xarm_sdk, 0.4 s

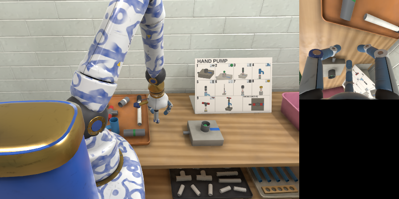R 402 -209 879, 30 -8 -95, 93 -22 31, 48, tips 0 -32 147, 28 16 146, -28 16 146. Base. Camera -340 -145 1442, 84 -3 -54, -4 -100 -1
arm.set_servo_cartesian([401.5, -208.8, 878.6, 162.0, 0.5, 76.5])
arm.set_gripper_position(289)
arm.move_thumb(0.0, -32.1, 146.7)
arm.move_index(27.8, 16.3, 146.1)
arm.move_middle(-27.8, 16.0, 146.3)
base.move(0.0, 0.0, 0.0)

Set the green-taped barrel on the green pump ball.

arm.set_servo_cartesian([409.5, -164.1, 869.5, 172.2, -9.8, 86.0])
arm.set_gripper_position(285)
arm.move_thumb(0.0, -31.9, 146.6)
arm.move_index(27.9, 16.3, 146.1)
arm.move_middle(-27.9, 16.0, 146.2)
base.move(-0.1, 0.0, 0.0)
